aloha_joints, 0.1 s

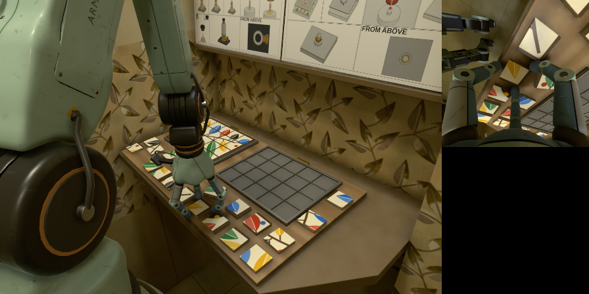R joints -13 25 139 -14 8 45, 288 73 829, 1 0 -100, 95 -30 1, 57, tips 0 -36 147, 31 18 147, -31 18 147. Torso joints 276. Base. Camera -103 -288 1294, 70 50 -51, 54 -84 -9
[-0.230, 0.431, 2.434, -0.251, 0.137, 0.785, 0.40, 0.000, -0.036, 0.147, 0.031, 0.018, 0.147, -0.031, 0.018, 0.147, 0.276, 0.000, 0.000, 0.000]

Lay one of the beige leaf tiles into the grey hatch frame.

[-0.230, 0.431, 2.434, -0.251, 0.137, 0.785, 0.29, 0.000, -0.025, 0.147, 0.021, 0.012, 0.147, -0.021, 0.012, 0.147, 0.276, 0.000, 0.000, 0.000]
